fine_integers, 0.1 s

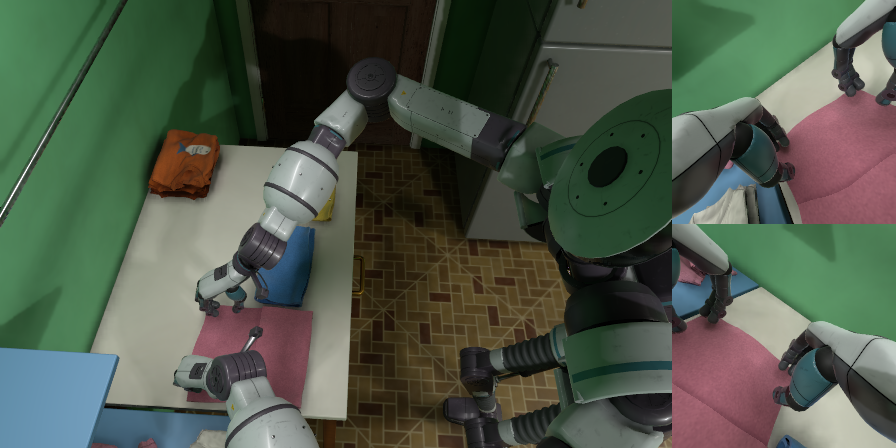R 816 -78 828, -1 6 -100, 99 12 0, 31, tips 22 32 153, 30 84 155, 6 84 155. L 814 112 828, -2 -5 -100, -99 15 1, 31, tips 21 -32 153, 30 -84 155, 6 -84 154. Base. Camera 519 466 1963, 3 -59 -81, -100 -7 1
81616,-7772,82841,-20491,-23222,-575,3139,2161,3212,15322,2984,8402,15493,602,8380,15472,81385,11184,82769,20214,-23385,372,3142,2123,-3190,15315,2968,-8378,15485,612,-8365,15405,0,0,0

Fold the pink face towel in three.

83439,-7890,82441,-20533,-23260,-669,3136,2142,3133,15379,2987,8398,15496,605,8377,15477,83249,11255,82369,20255,-23428,529,3141,2106,-3148,15286,3000,-8464,15413,609,-8370,15401,8,1,-1
